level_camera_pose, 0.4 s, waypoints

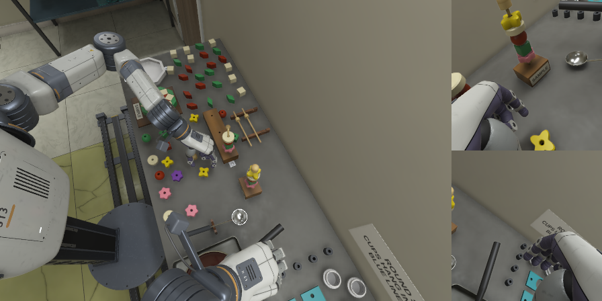R 39 495 2, 0 100 0, 93 0 37, 70, tips 15 5 124, 21 89 126, 4 90 126, -12 90 121, -28 92 108. L -86 703 300, -2 96 -29, -100 0 8, 35, tips 15 -12 124, 15 -81 125, 7 -44 74, -10 -40 66, -21 -39 59. Camera 773, -1 89 45, 100 1 0
R510624251500600500593500537070t500500500i500500500m500500500r500500500l500500500 L479676325498596471400500508035t500500500i500500500m500500500r500500500l500500500

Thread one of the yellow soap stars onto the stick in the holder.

Rt500500501 L478681325498596474400500509035
